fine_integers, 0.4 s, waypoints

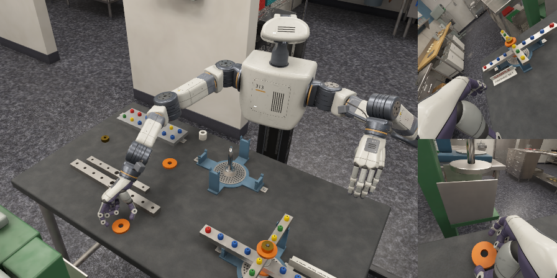R 860 -260 28, 38 38 -85, 72 -69 1, 42, tips 15 8 119, 15 86 119, 6 44 74, -10 40 66, -21 39 60. L 557 383 213, 0 0 -100, -100 0 0, 96, tips 15 12 123, 21 -106 124, 4 -106 125, -13 -107 122, -28 -104 102. Base. Camera 1465 308 971, -73 -32 -61, -41 91 2
86022,-25988,2839,-26029,-11215,-7618,4234,1507,753,11863,1512,8618,11912,637,4357,7387,-972,4014,6594,-2146,3906,5964,55732,38293,21313,22210,-22216,3,9600,1509,1202,12308,2107,-10566,12423,400,-10619,12530,-1251,-10691,12154,-2811,-10440,10220,0,0,0

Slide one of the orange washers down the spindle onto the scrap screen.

85885,-26045,618,-26028,-11219,-7624,4216,1542,738,11863,1514,8621,11908,639,4357,7397,-976,4012,6599,-2129,3908,5974,55738,38294,21310,22211,-22213,1,9600,1509,1202,12308,2107,-10566,12423,400,-10619,12530,-1251,-10691,12154,-2811,-10440,10220,-6,-22,1
